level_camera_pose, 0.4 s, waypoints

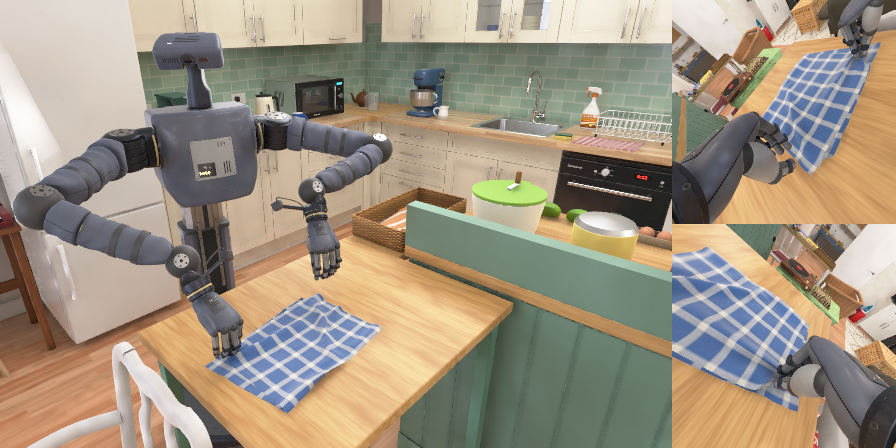R -243 649 815, 3 100 4, 78 0 -62, 0, tips 15 40 126, 23 50 126, 4 50 126, -13 47 122, -28 49 110. L -60 592 1049, -5 100 -1, -34 0 94, 13, tips 15 -33 124, 21 -61 125, 4 -61 125, -12 -62 122, -28 -64 109. Base. Camera 679, -1 40 92, 100 2 0
R439662454503600504578500438000t500500500i500500500m500500500r500500500l500500500 L485648512495600499466500594013t500500500i500500500m500500500r500500500l500500500 B500500500

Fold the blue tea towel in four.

R437662449503600504579500438000t503524491i497487495m501493496l501501500 Li500500499
